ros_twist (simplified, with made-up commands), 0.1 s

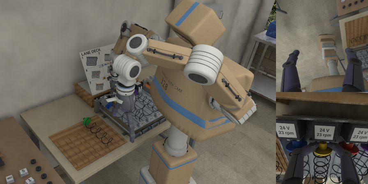R 87 -585 79, -2 8 -100, -96 -27 0, 16, tips 0 -14 145, 0 19 145. L 394 111 495, 0 0 -100, 0 -100 0, 126, tips 0 75 146, 0 -74 147. Base. Camera 727 729 1105, -44 -71 -55, -88 47 9

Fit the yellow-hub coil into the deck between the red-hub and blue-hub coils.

right_twist: {linear: {x: -0.001, y: 0.000, z: -0.026}, angular: {x: 0.00, y: 0.00, z: 0.00}}
right_gripper: {position: 0.001}
right_thumb: {thumb_x: 0.000, thumb_y: 0.000, thumb_z: 0.000}
right_index: {index_x: 0.000, index_y: 0.000, index_z: 0.000}
left_twist: {linear: {x: 0.001, y: -0.003, z: 0.000}, angular: {x: 0.00, y: 0.00, z: 0.00}}
left_gripper: {position: 0.126}
left_thumb: {thumb_x: 0.000, thumb_y: 0.000, thumb_z: 0.000}
left_index: {index_x: 0.000, index_y: 0.000, index_z: 0.000}
cmd_vel: {linear: {x: 0.000, y: 0.000}, angular: {z: 0.00}}
